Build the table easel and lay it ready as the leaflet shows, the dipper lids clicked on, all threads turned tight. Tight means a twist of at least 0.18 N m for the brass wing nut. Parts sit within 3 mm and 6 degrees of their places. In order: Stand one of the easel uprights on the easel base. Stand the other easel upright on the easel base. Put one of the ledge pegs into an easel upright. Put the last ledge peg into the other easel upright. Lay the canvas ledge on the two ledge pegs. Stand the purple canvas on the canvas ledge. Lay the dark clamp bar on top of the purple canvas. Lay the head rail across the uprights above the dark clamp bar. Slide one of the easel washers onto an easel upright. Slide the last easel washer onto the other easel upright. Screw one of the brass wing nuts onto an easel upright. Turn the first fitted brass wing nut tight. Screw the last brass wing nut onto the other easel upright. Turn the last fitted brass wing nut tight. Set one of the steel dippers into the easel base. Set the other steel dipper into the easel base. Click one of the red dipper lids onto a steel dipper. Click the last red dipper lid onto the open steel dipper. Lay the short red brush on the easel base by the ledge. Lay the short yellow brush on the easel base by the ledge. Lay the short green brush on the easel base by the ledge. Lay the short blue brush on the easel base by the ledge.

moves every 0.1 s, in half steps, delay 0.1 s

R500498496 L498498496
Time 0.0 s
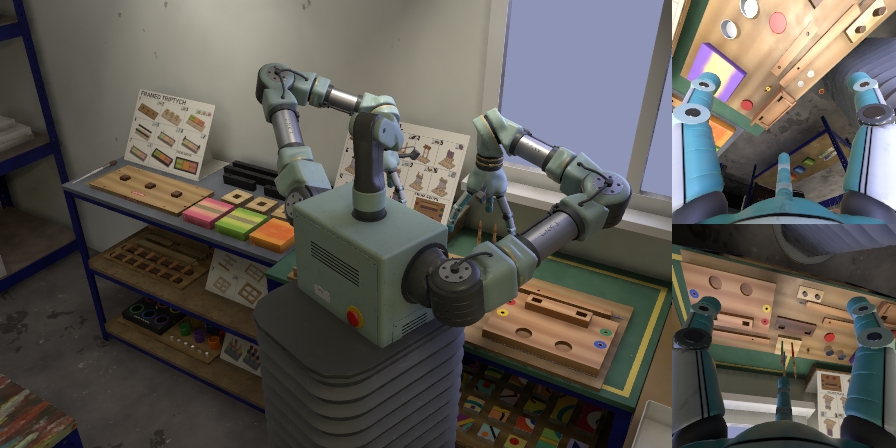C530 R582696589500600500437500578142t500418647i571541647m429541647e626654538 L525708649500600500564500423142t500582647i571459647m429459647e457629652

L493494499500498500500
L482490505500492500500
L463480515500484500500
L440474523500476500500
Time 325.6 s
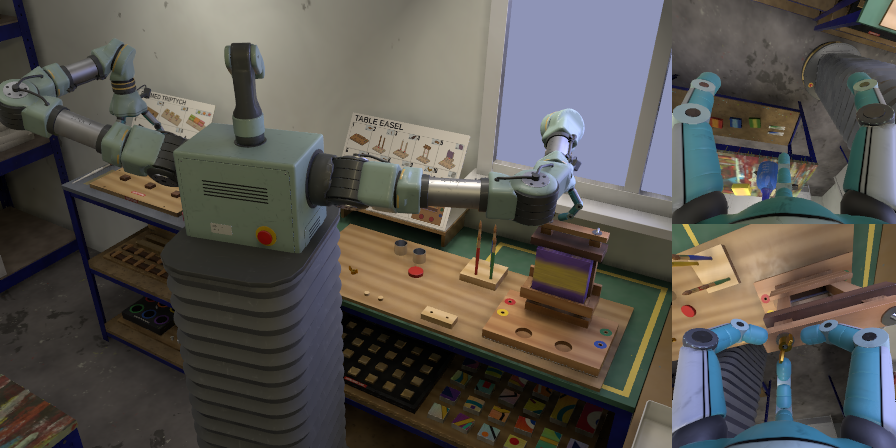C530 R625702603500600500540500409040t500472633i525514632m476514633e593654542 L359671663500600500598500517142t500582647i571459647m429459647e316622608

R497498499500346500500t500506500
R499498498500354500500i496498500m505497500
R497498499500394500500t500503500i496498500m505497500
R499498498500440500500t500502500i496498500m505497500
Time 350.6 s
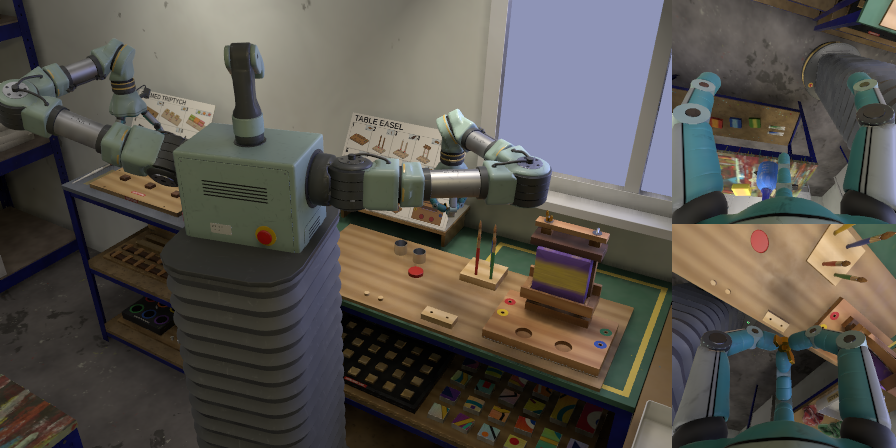C530 R573707623500600502587501450010t500486632i512507632m490505631e595654556 L359671663500600500598500517142t500582647i571459647m429459647e316622608

R633440430499512498500
R633444427500512500500
R633446427500512500500
R635450426500512500500t500505497i493494494m503499499
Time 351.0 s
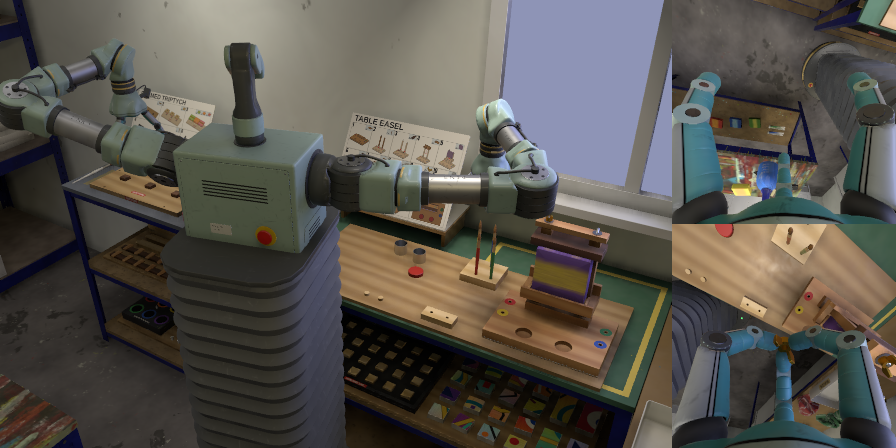C530 R594698612500600502583501445010t500486632i512507632m490505631e593652542 L359671663500600500598500517142t500582647i571459647m429459647e316622608

R637456425499512498500
R637464425499512498500
R639472424499514498500
R639482424499516498500
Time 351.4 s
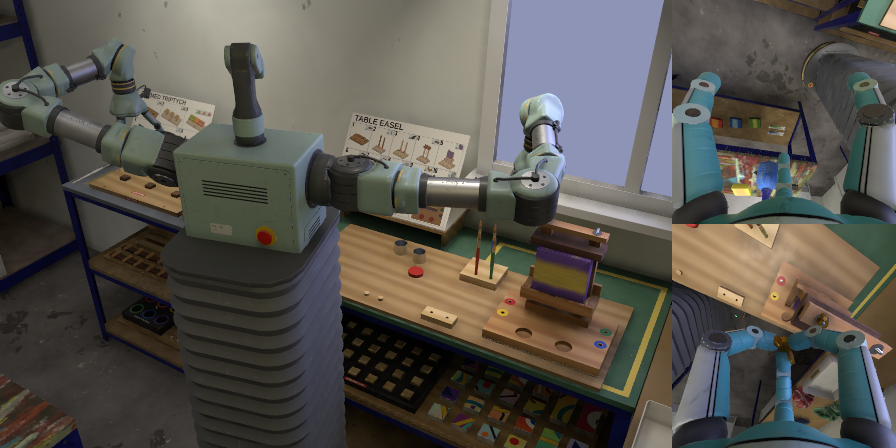C530 R617691600500600502579501439010t500486632i512507632m490505632e592651536 L359671663500600500598500517142t500582647i571459647m429459647e316622608

R635498426499518498500
R626512431499518498500
R610526439499518498500
R589534451499516498500
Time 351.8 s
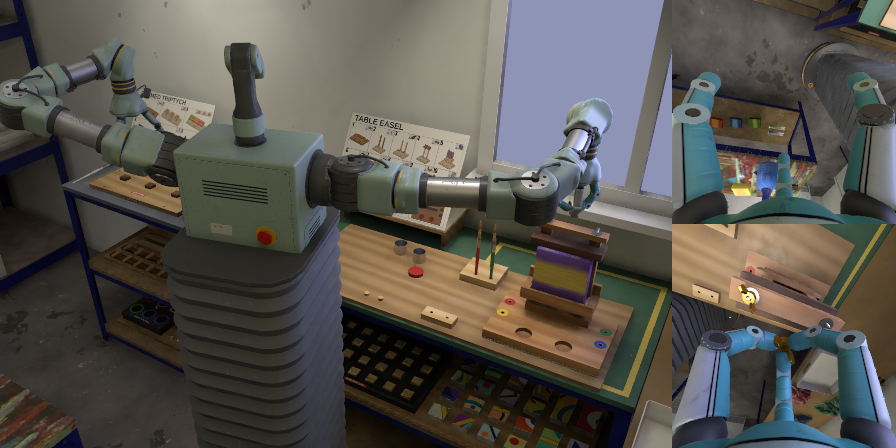C530 R638693588500600502572502431010t500486632i512507632m490505632e592651537 L360671663500600500598500517142t500582647i571459647m429459647e316622608

R564536464501512497500
R542532478501510497500
R523520488
hold
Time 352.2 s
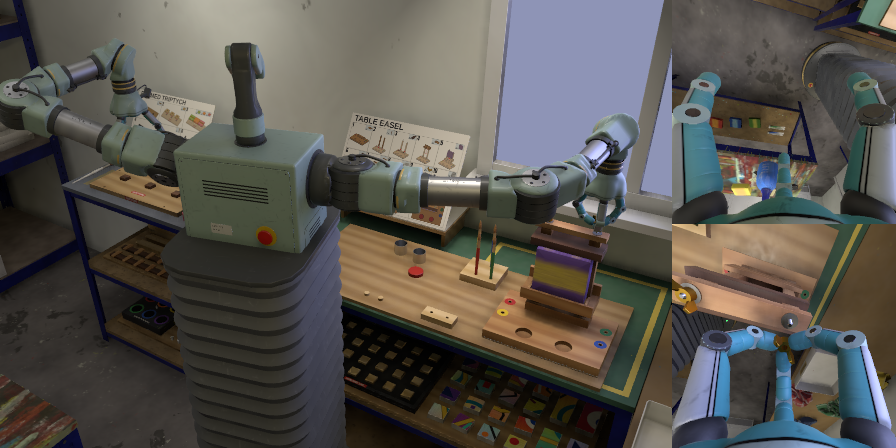C530 R647698583500600502568502426010t500486632i512507632m490505632e593652539 L360671663500600500598500517142t500582647i571459647m429459647e316622608

R501500497
hold
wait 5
R495496498
hold
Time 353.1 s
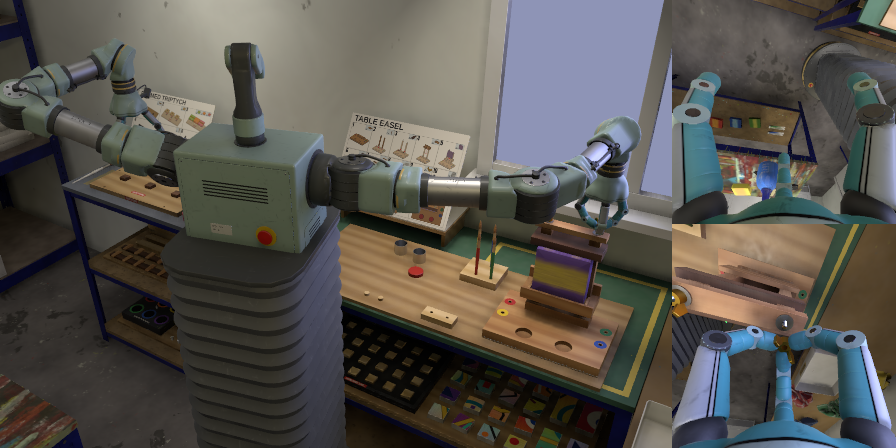C530 R648699583501600502567501426010t500486632i512507632m490505632e593652539 L360671663500600500598500517142t500582647i571459647m429459647e316622608

hold
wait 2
R499498503
R499500507
R502502512
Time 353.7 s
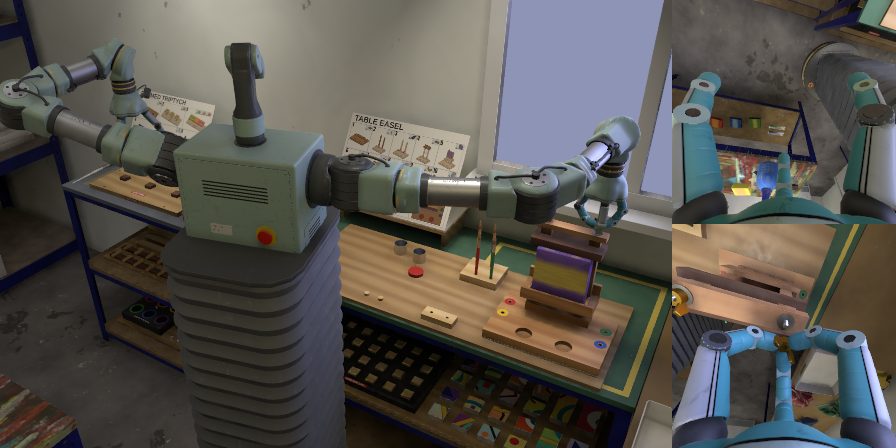C530 R647699583501600502567501426010t500486632i512507632m490505632e593652540 L360671663500600500598500517142t500582647i571459647m429459647e316622608

R502502512
R504502512
R503500510
R502500508
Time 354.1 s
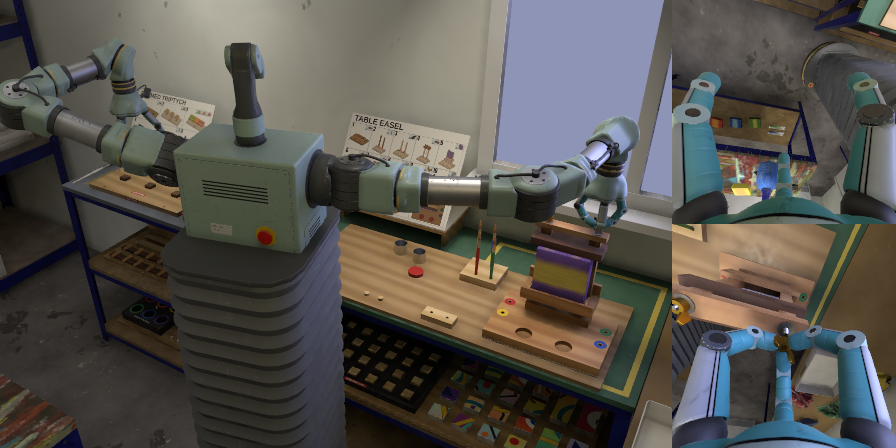C530 R648700586501600502567501426010t500486632i512507632m490505632e593652542 L360671663500600500598500517142t500582647i571459647m429459647e316622608

hold
hold
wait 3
R497498495
R497502495
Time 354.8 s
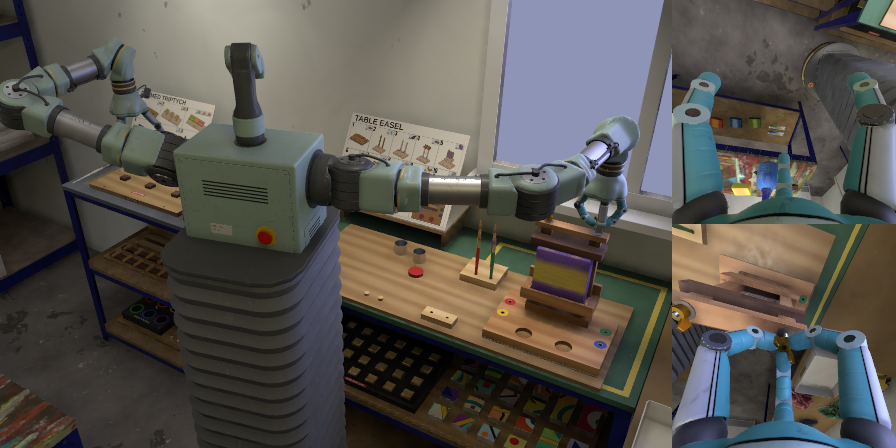C530 R649700587501600502567501426010t500486632i512507632m490505632e593652543 L360671663500600500598500517142t500582647i571459647m429459647e316622608

R497504495
R496506497
R497508499
R497510499
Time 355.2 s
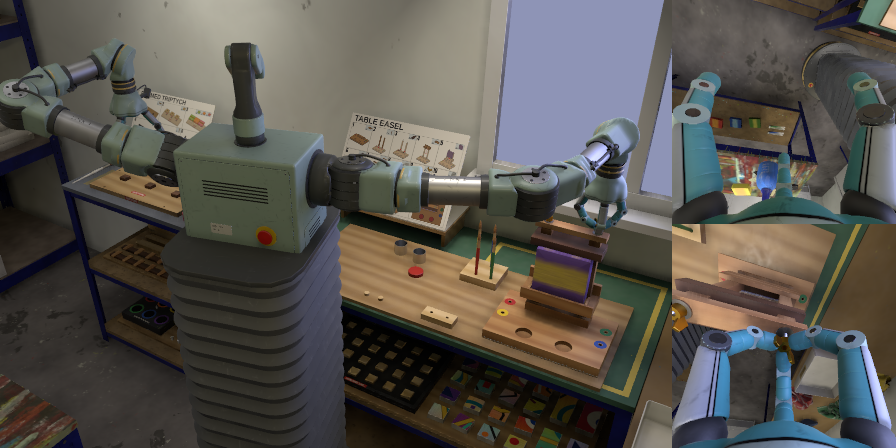C530 R649701586501600502567501426010t500486632i512507632m490505632e593652542 L359671663500600500598500517142t500582647i571459647m429459647e316622608

R499496498
R499494498
hold
hold
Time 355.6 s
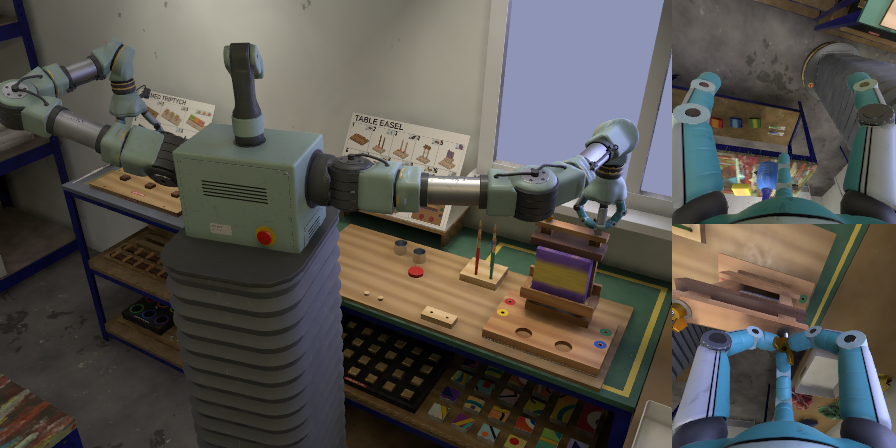C530 R648701586501600502567501426010t500486632i512507631m490505632e593652542 L359671663500600500598500517142t500582647i571459647m429459647e316622608

hold
hold
hold
R497492499
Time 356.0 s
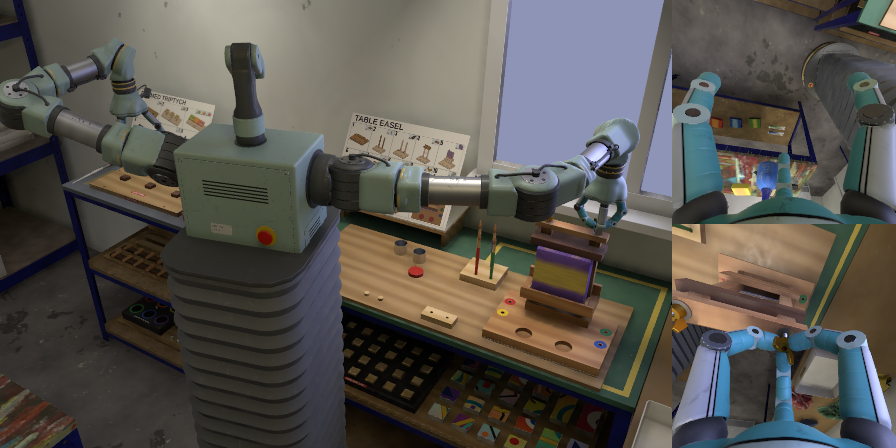C530 R648701586501600502567501426010t500486632i512507631m490505632e593652542 L359671663500600500598500517142t500582647i571459647m429459647e316622608

R497492499
R497492499
hold
hold
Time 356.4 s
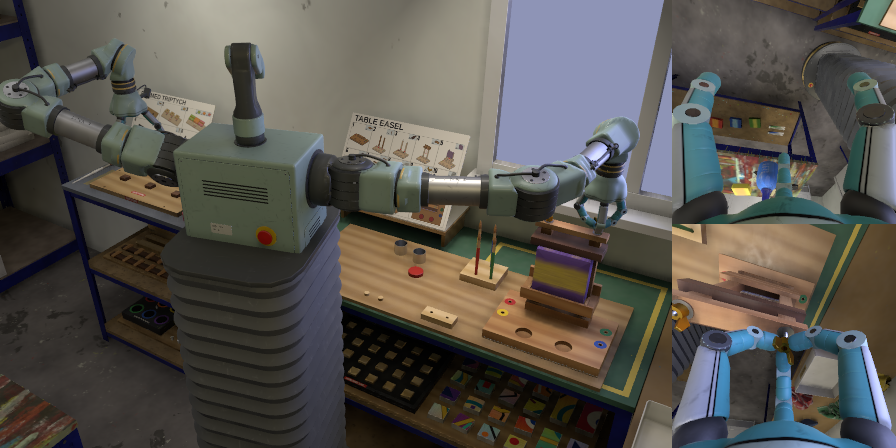C530 R648700586501600502567501426010t500486632i512507631m490505632e593652542 L360671663500600500598500517142t500582647i571459647m429459647e316622608

hold
hold
R499496498
hold
Rt500504498i494494496m504499498
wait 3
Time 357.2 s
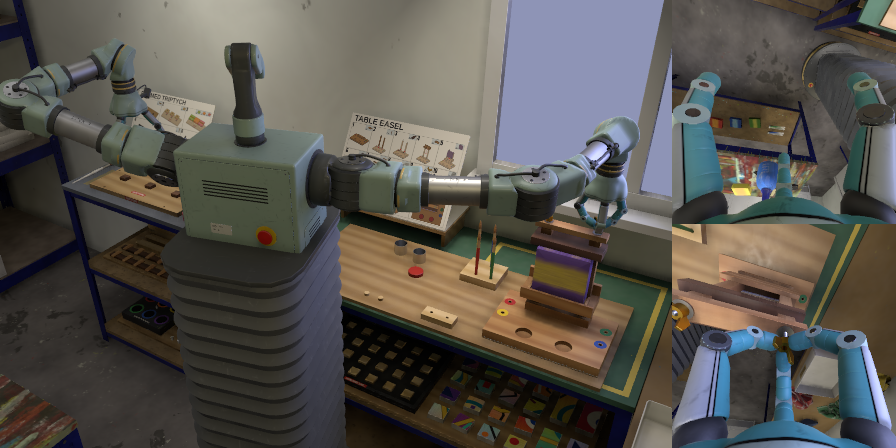C530 R649700586501600502567501426010t500486632i512507632m490505632e593652542 L360671663500600500598500517142t500582647i571459647m429459647e316622608

R497498499
R498500501
R500504500
R500508500
R499510498
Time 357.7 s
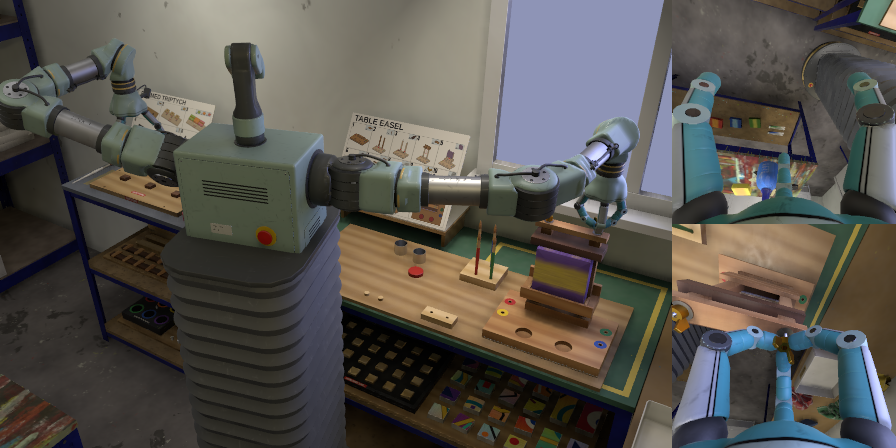C530 R649701587501600502567501426010t500486632i512507632m490505632e593652543 L360671663500600500598500517142t500582647i571459647m429459647e316622608

R497510499
R497508499
R497506499
hold
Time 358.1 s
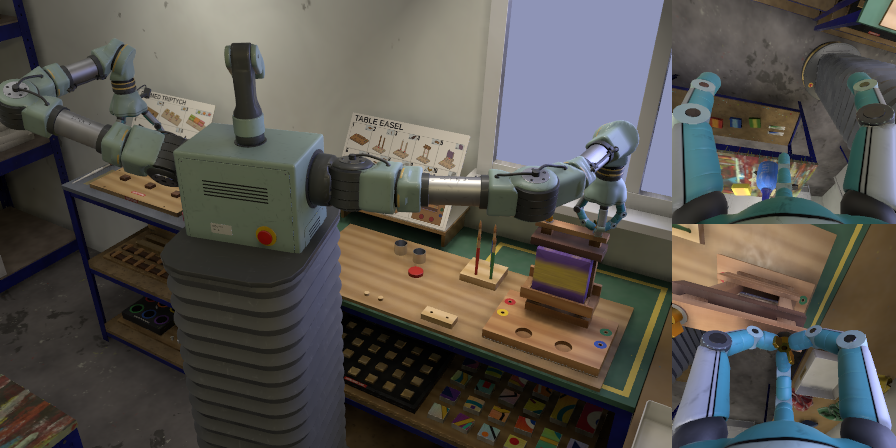C530 R649703587501600502567501426010t500486632i513507632m490505632e593653543 L360671663500600500598500517142t500582647i571459647m429459647e316622608

hold
R497496499
R499496498
hold
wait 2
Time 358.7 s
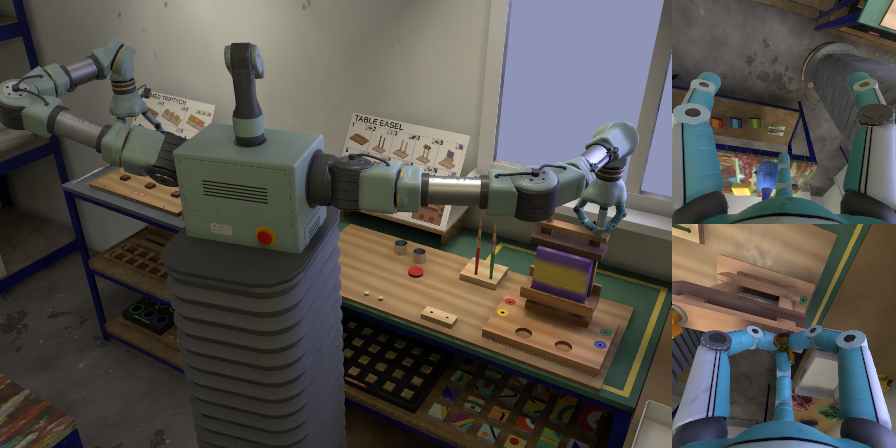C530 R649703587501600502567501426010t500486632i513507632m490505631e593653543 L360671663500600500598500517142t500582647i571459647m429459647e316622608

hold
R497498499500544500500
R497498499500590500500t500506496i490493493m506497496
R498498501500626500500t500507495i489493492
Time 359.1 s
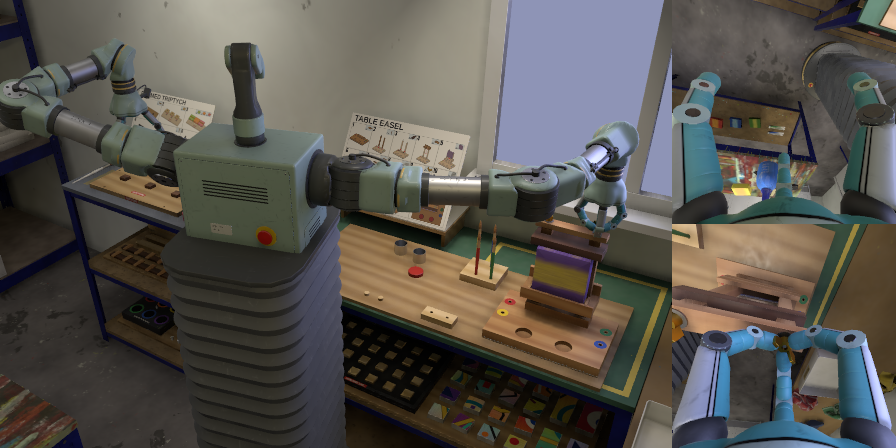C530 R649703587501600502552501415010t500486632i513506632m491505631e593653543 L360671663500600500598500517142t500582647i571459647m429459647e316622608

R498498501502638499500
R498496501502642499500
R498496501502642499500
R500496500500642500500
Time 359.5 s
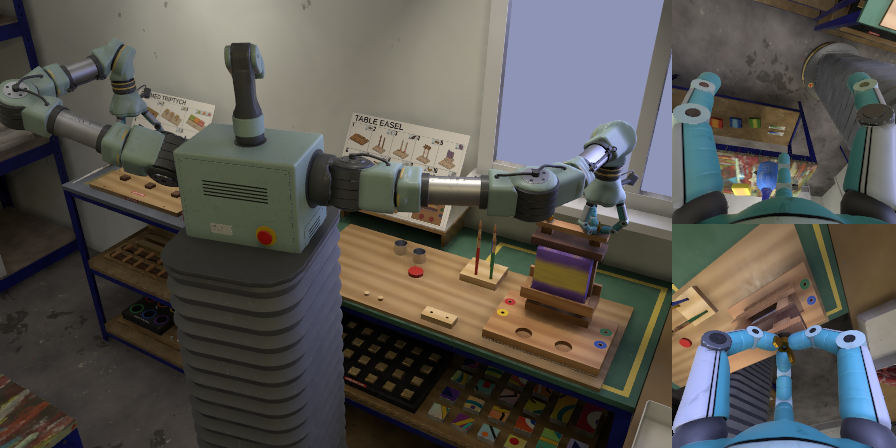C530 R649703587502600501477501403009t500486631i512507632m491505631e593653543 L359671663500600500598500517142t500582647i571459647m429459647e316622608

R500496500500642500500
R500496500500644500500
R501498497500644500500
R501498497502644499500
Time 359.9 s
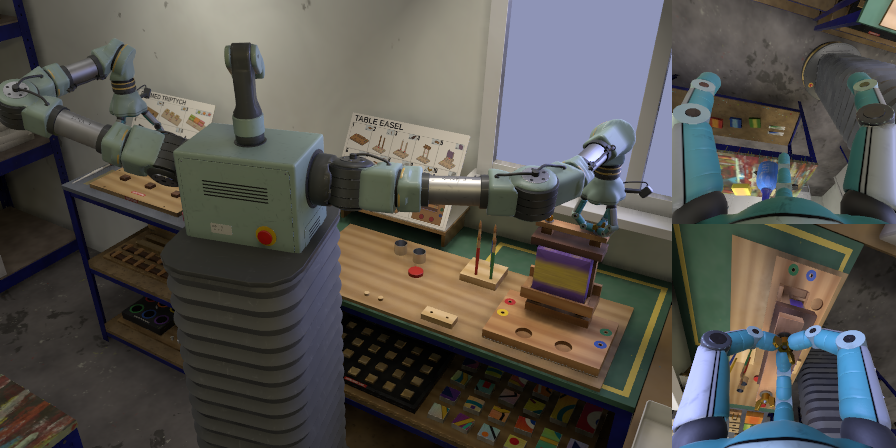C530 R649703588502600499414501449009t500487631i512507632m491505631e594653544 L359671663500600500598500517142t500582647i571459647m429459647e316622608

R501496497502644499500
R501498497502644499500
R501498497500642500500
R501498497500642500500
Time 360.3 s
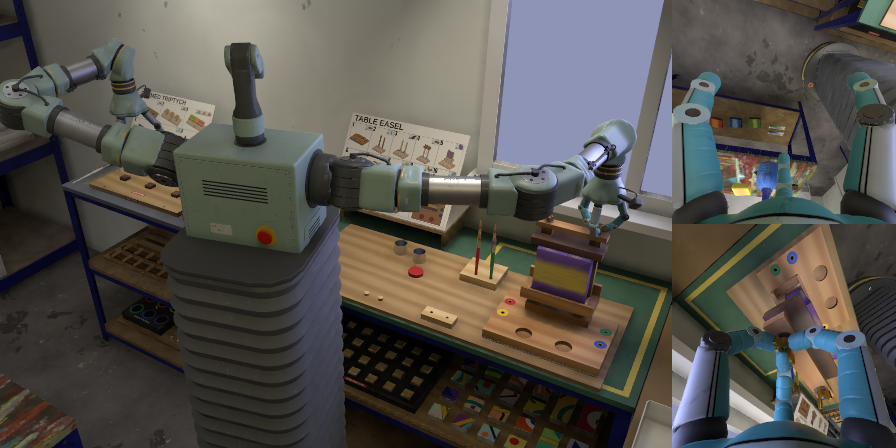C530 R649703588501600498404501527009t500487631i512507632m491505631e594654546 L359671663500600500598500517142t500582647i571459647m429459647e316622608

R502498495500642500500
R500498496500644500500
R500498496500644500500
R499498494502644499500
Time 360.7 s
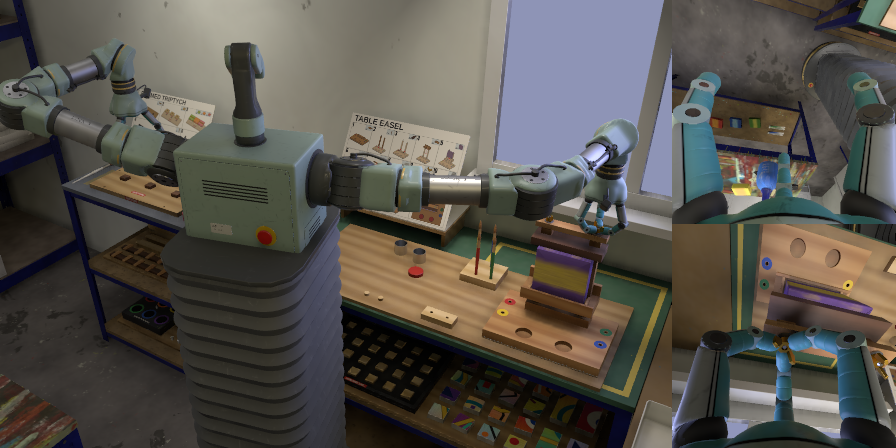C530 R650703587499600498453502588009t500487631i512507632m491505631e594654547 L359671663500600500598500517142t500582647i571459647m429459647e316622608

R499498494502642499500
R497498495503642501500
R497498495501642502500
R495498496501644502500
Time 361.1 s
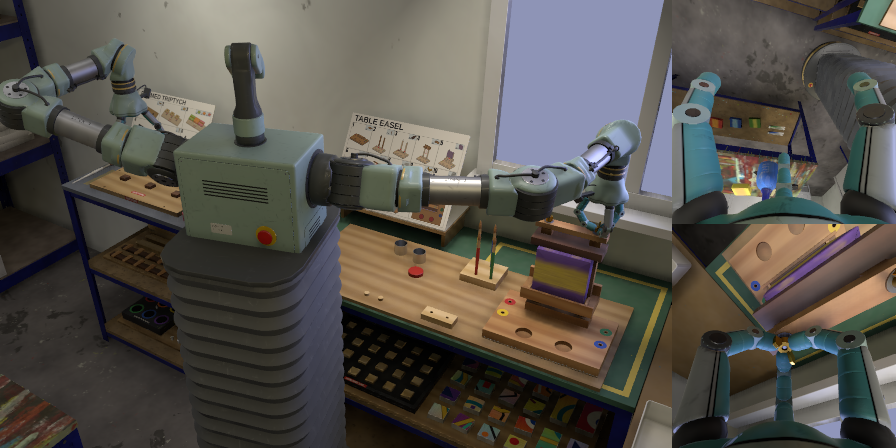C530 R650703587498600500531501595009t500487631i512507632m491505631e594655547 L360671663500600500598500517142t500582647i571459647m429459647e316622608

R495498496500644500500
R495496496500644500500
R494496497502636499500
R495498498502598499500
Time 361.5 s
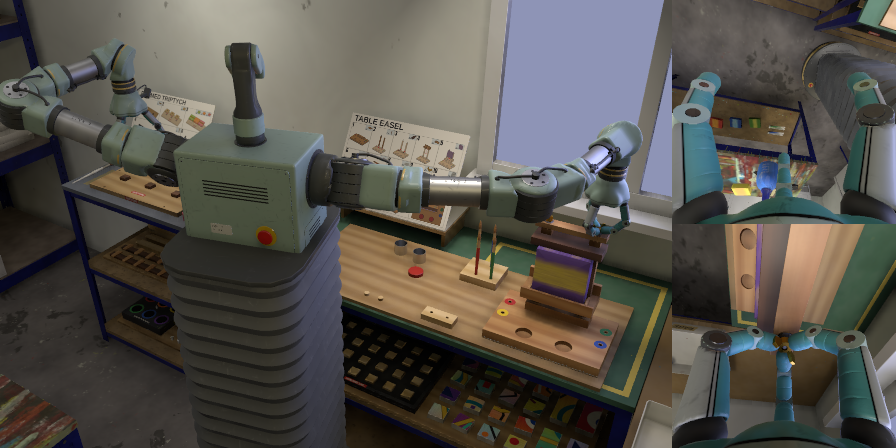C530 R650703587498600501590501544009t500487631i512507632m491505631e594655546 L360671663500600500598500517142t500582647i571459647m429459647e316622608

hold
R496496497500520500500
R496496497500506500500
hold
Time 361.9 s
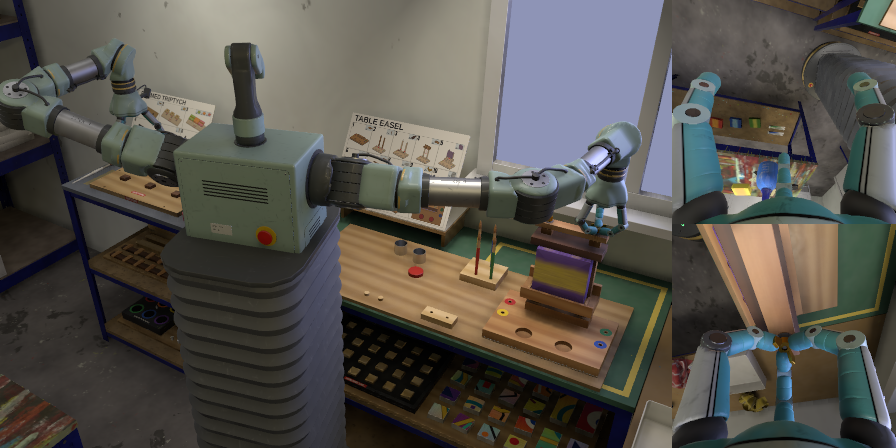C530 R649703587499600502598501522009t500487631i512507632m491505631e594655545 L360671663500600500598500517142t500582647i571459647m429459647e316622608

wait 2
Rt500503498i494496496m502498498
R497494499t500499500i499500500m501500500
Rt500498500i501501500m499501500
R497494499t500497500i502501500m498502500
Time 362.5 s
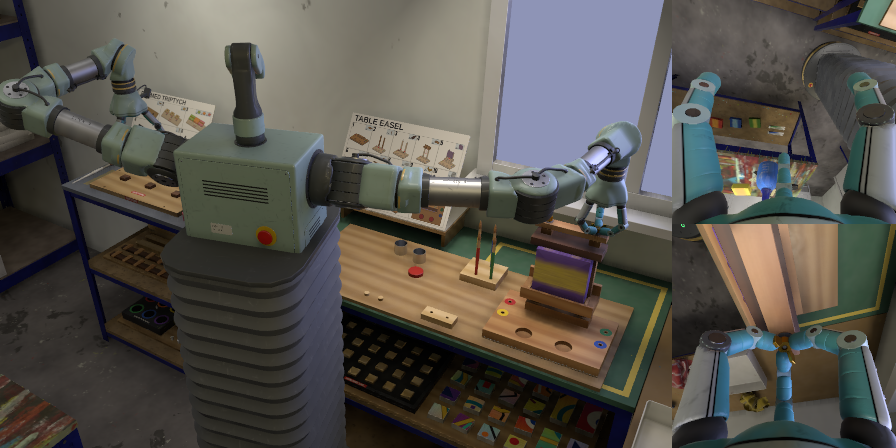C530 R649703587499600502598501521012t500485632i513508632m490506631e594655545 L360671663500600500598500517142t500582647i571459647m429459647e316622608

R497494499t500497500i503501500m497502500
R497492499500492500500t500492501i507504500m491505500
R497494499499454498500t500488501i510506500m488507501
R497494499498412496500t500491501i507505500
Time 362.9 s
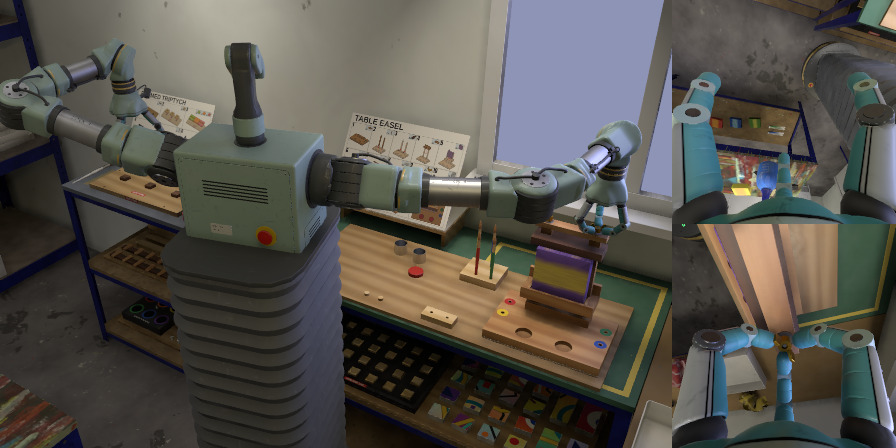C530 R649702587499600501596501528029t500476633i520511632m482510632e594655545 L359671663500600500598500517142t500582647i571459647m429459647e316622608

R497496499497376495500t500496500m494503501
R499496498498362496500
R499496498499356498500i501500500
R499496498500356500500
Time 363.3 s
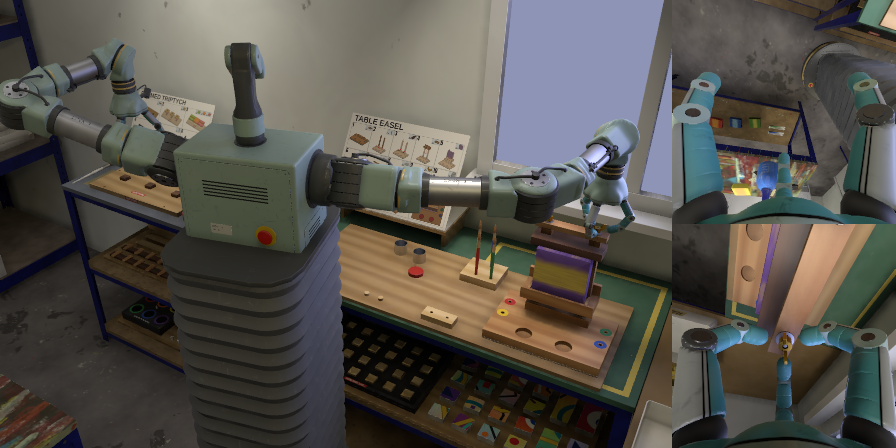C530 R649702587500600500554500584039t500472633i524514632m477513632e594655545 L359671663500600500598500517142t500582647i571459647m429459647e316622608

R497496499500354500500
R497496499499354498500
R497496499499354498500
R497496499499356498500
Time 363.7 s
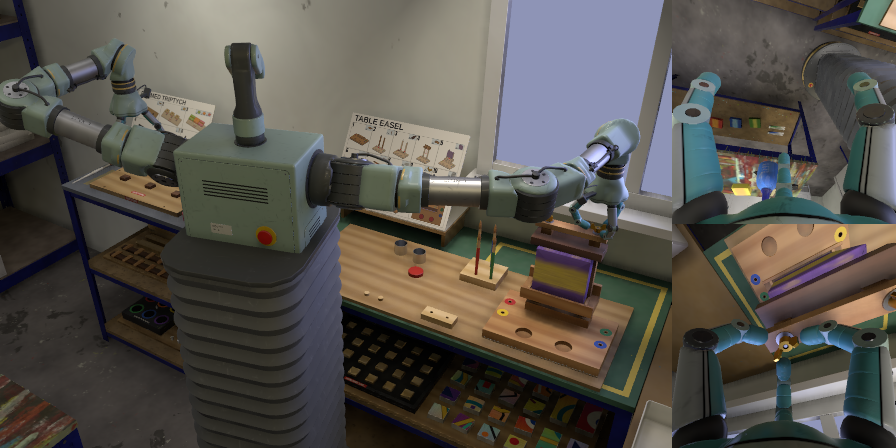C530 R649702587500600500475500597039t500472633i524514632m476513632e594654545 L360671663500600500598500517142t500582647i571459647m429459647e316622608

R497496499498356501500
R497496499498354501500
R497496499500354500500
R497496499500354500500
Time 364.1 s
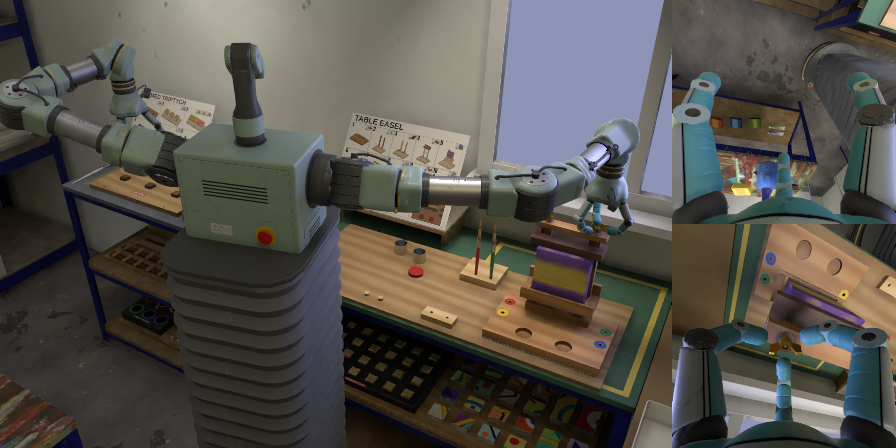C530 R649702587500600500412500548039t500472633i524514632m476513632e594654546 L360671663500600500598500517142t500582647i571459647m429459647e316622608

R497496499500354500500
R497496499499354498500
R497496499499354498500
R497496499500356500500
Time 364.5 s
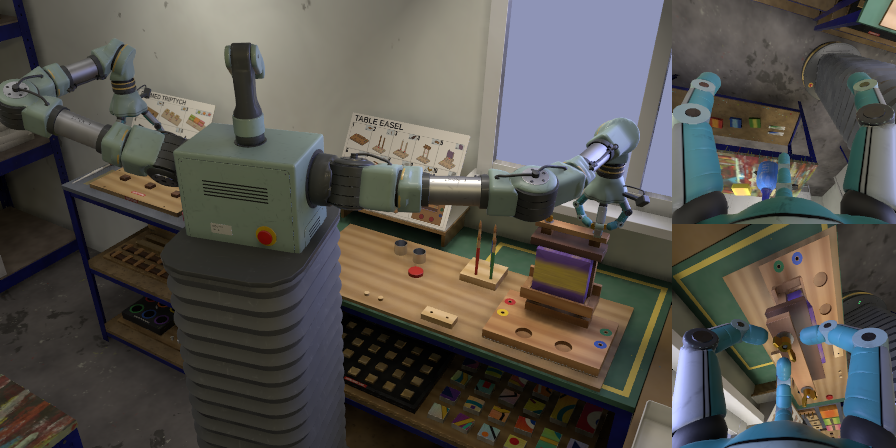C530 R649702587500600500405500468039t500472633i524514632m476513632e594654545 L360671663500600500598500517142t500582647i571459647m429459647e316622608

R497496499500356500500
R497496499500356500500
R499496498500354500500
R499496498500354500500
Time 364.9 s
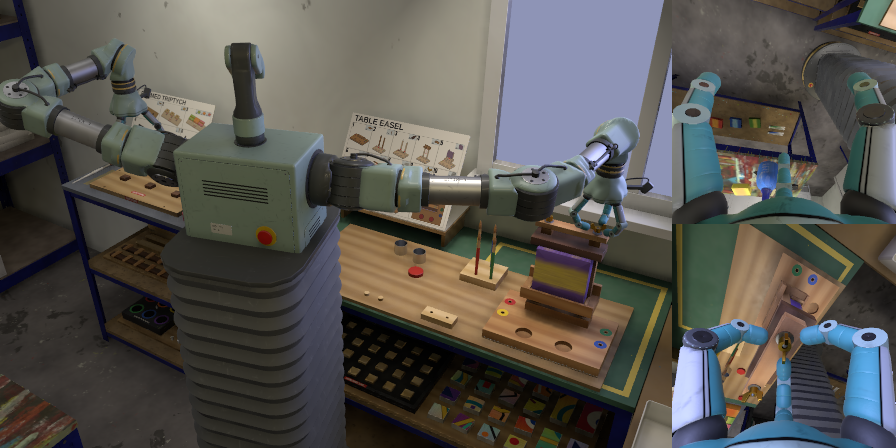C530 R649702587500600500458500409039t500472633i524514632m476513632e594654545 L360671663500600500598500517142t500582647i571459647m429459647e316622608

R499496498500354500500
R497496499500354500500t500505500i497498500m503498500
R497496499500354500500i496498500m504498500
R497496499500362500500t500505500i496498500m504498500
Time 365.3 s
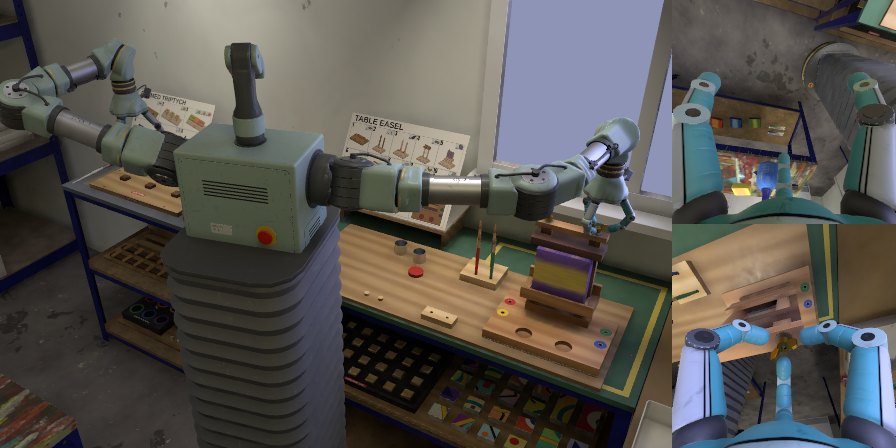C530 R649702587500600500538500408033t500476633i522513632m479512632e594653546 L360671663500600500598500517142t500582647i571459647m429459647e316622608

R497496499500400500500t500503500i496498500m504498500
R497496499t500503500i496498500m504498500
Rt500503500i496498500m504498500
R497496499500494500500t500503500i496498500m504498500
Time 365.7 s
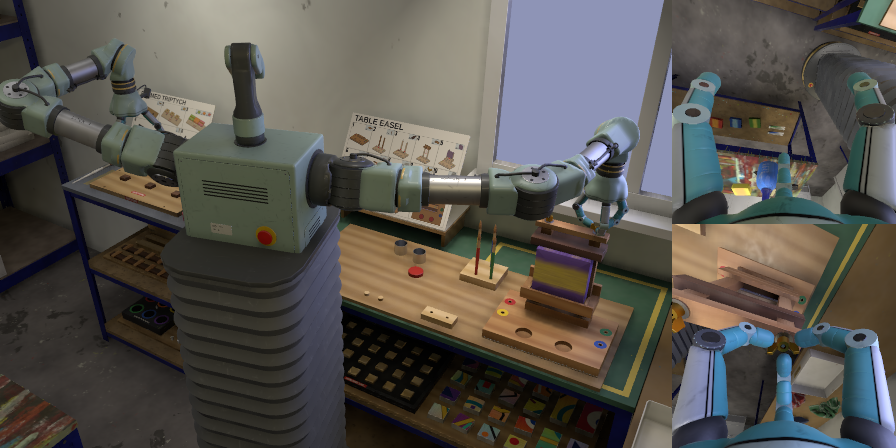C530 R649701587500600500574500432024t500480633i517510632m483510632e594653546 L360671663500600500598500517142t500582647i571459647m429459647e316622608

Rt500504500i496497500m504498500
Rt500504500i496497500m504497500
Rt500504500i496497500m504497500
Rt500504500i496498500m504497500
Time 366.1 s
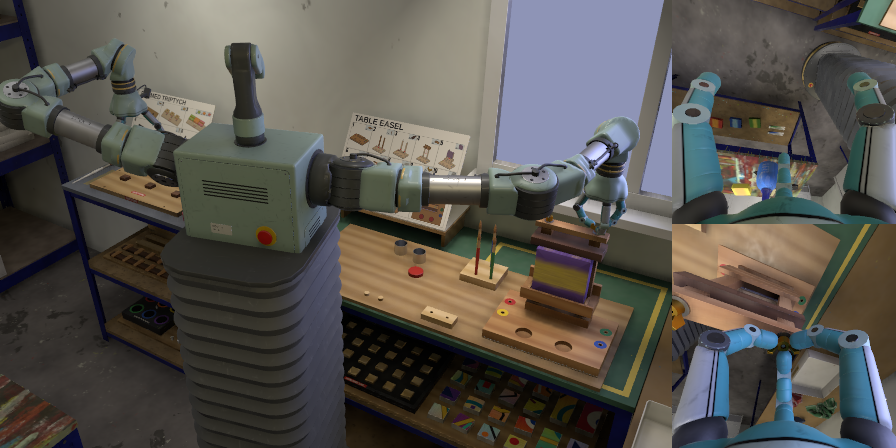C530 R649701588500600500574500433014t500485633i513507633m487507633e594653546 L360671663500600500598500517142t500582647i571459647m429459647e316622608

Rt500499500i495498500m499500500
Ri495498500
R499498498500526500500i495498499m500500499
R499498498502570499500i494497499
R498498496502612499500t500504498i495498496m505498497
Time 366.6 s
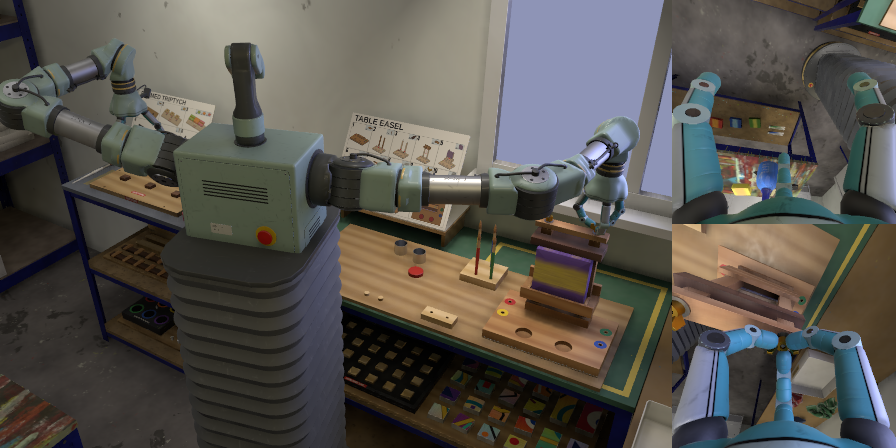C530 R649701588500600500569500428013t500484633i510505634m486508633e594653546 L360671663500600500598500517142t500582647i571459647m429459647e316622608

R498498496500636500500i494498495m506497496
R498498496500644500500
R498498496500648500500
R498498496500648500500i495500497
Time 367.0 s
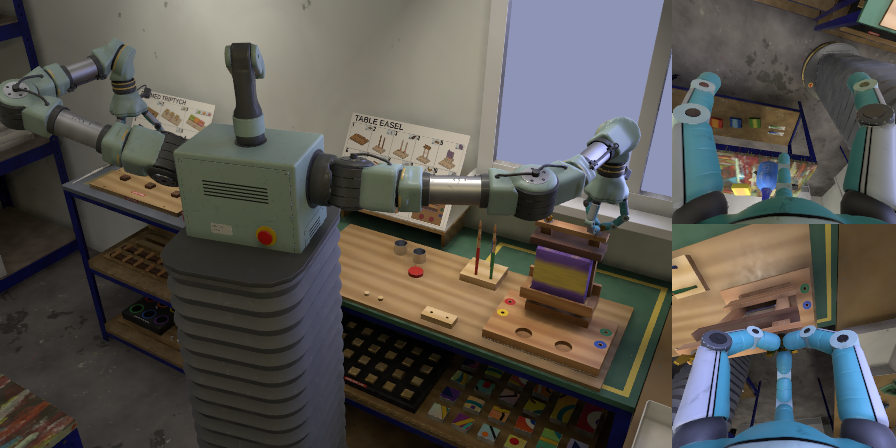C530 R650701587500600500503500400010t500487631i509502632m487508632e594654546 L360671662500600500598500517142t500582647i571459647m429459647e316622608

R498498496500648500500
R498498496500648500500m505496497
R498498496500650500500
R496498497499650498500i495501497
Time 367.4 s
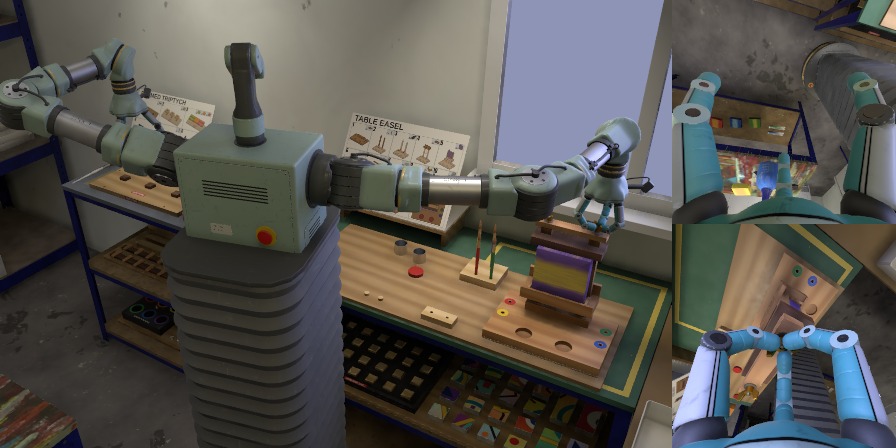C530 R650702587500600500428500431010t500487631i510502632m487508632e594654546 L359671663500600500598500517142t500582647i571459647m429459647e316622608

R496498497499650498500
R496498497500648500500
R496498497502648499500i495501498
R496498497502648499500
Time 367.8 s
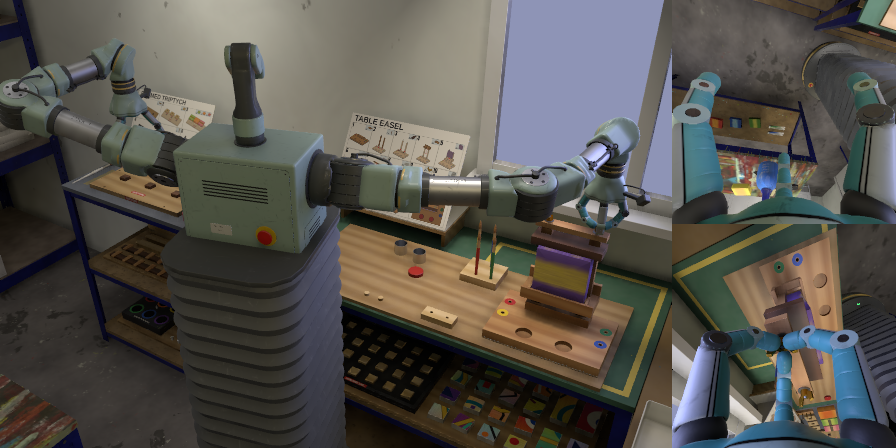C530 R649702587500600500400500507010t500487631i510502632m487508632e594655546 L359671663500600500598500517142t500582647i571459647m429459647e316622608

R496498497500650500500
R496498497500650500500
R496498497500650500500
R499498498500648500500t500501499e502498499
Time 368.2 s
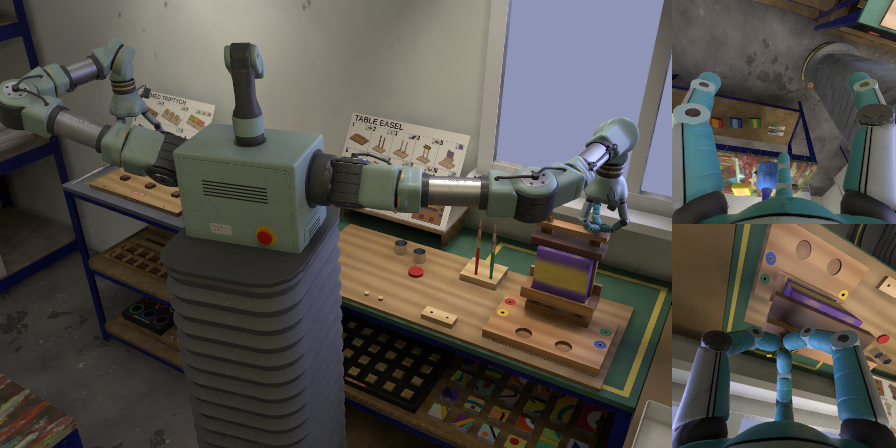C530 R649702587500600500439500579010t500487631i510503632m487508632e594655545 L359671663500600500598500517142t500582647i571459647m429459647e316622608

R499498498500648500500
R499498498502648499500
R499498498502650499500
R499498498502650499500
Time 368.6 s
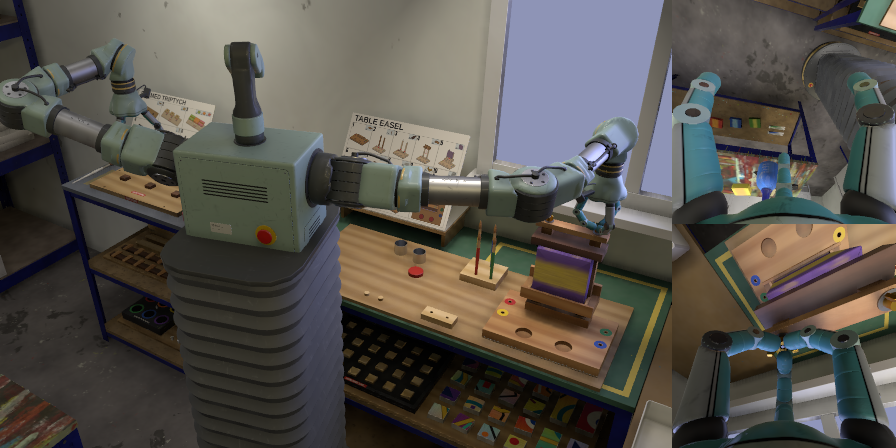C530 R649702587500600500517500598009t500487631i510503633m487508632e594654545 L359671663500600500598500517142t500582647i571459647m429459647e316622608

R499498498501650502500i494501497
R499498498501650502500
R499498498501648502500
R499498498502624499500
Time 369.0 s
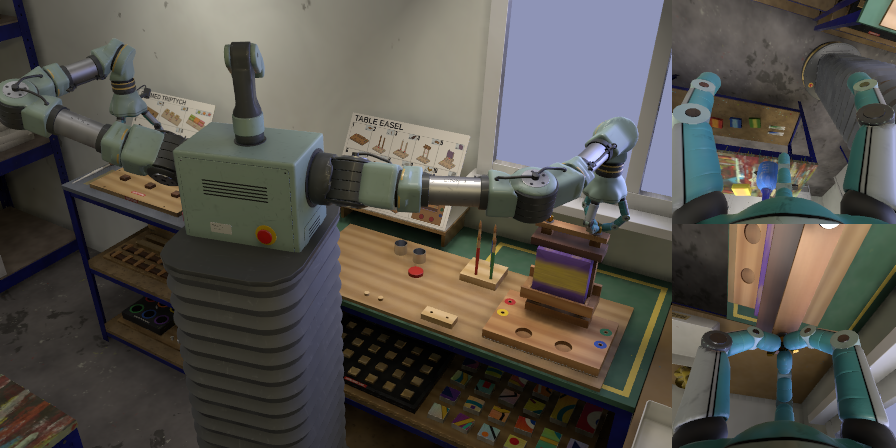C530 R649702588500600500585500552010t500487631i510503633m487508632e594655546 L359671663500600500598500517142t500582647i571459647m429459647e316622608

R499498498502580499500
hold
R496498497500512500500t500501500
hold
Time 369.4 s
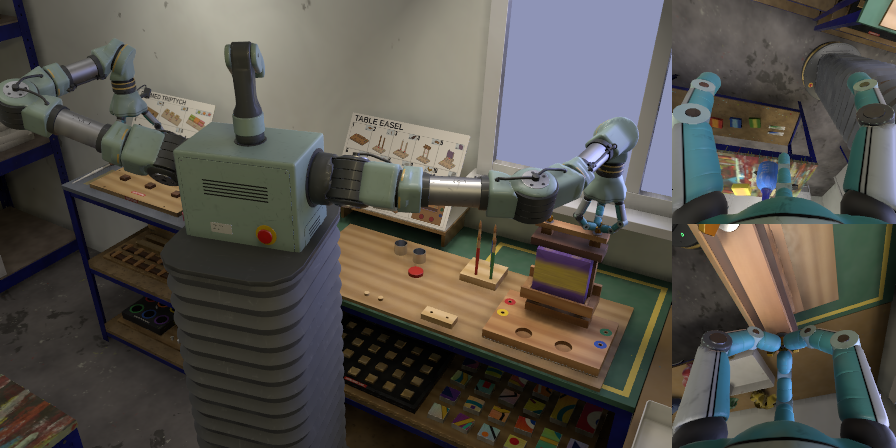C530 R649702588500600500599500510009t500487631i510503633m487508632e594655546 L360671663500600500598500517142t500582647i571459647m429459647e316622608

hold
Ri495501498m504497498
R498496496i498500499m501499499
Rt500499500i501500500m499500500
R498494496t500497500i502501500m498501500
Rt500496500i503502500m497502500
